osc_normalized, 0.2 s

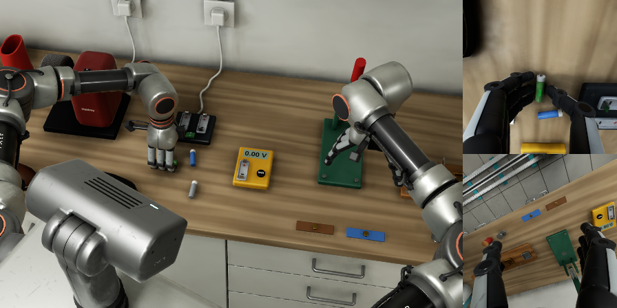R 644 -182 247, 0 0 -100, 0 100 0, 126, tips 0 -75 145, 23 74 147, 0 74 147, -23 74 147. L 597 306 17, 0 0 -100, 96 29 0, 19, tips 0 19 144, 23 -18 146, 0 -18 146, -23 -18 146. Camera -195 -353 1285, 54 32 -78, 50 -86 -1

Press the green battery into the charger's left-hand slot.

[0.000, 0.000, 0.000, 0.000, 0.000, 0.000, -1.00, 0.000, 0.000, 0.000, 0.000, 0.000, 0.000, 0.000, 0.000, 0.000, 0.000, 0.000, 0.000, 0.003, 0.001, 0.002, 0.000, 0.000, 0.000, 0.72, 0.000, -0.022, 0.004, 0.000, 0.026, 0.004, 0.000, 0.026, 0.004, 0.000, 0.025, 0.004]
